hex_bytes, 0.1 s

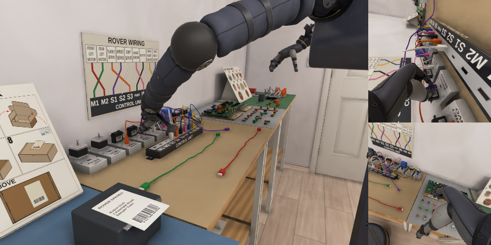R 492 45 1247, -19 94 -28, -84 0 55, 96, tips 15 -12 123, 21 106 124, 4 106 125, -13 107 122, -28 104 102. L -155 273 924, -60 71 37, -45 8 -89, 1, tips 15 -35 125, 16 -57 126, 6 -45 63, -10 -43 56, -22 -41 51. Base. Camera 335, 0 25 97, 100 -2 0

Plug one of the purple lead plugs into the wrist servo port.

80080080080080080000080080080080080080080080080080080080080080080081680480E800800800FFF800800800800800800800800800800800800800800800800800800
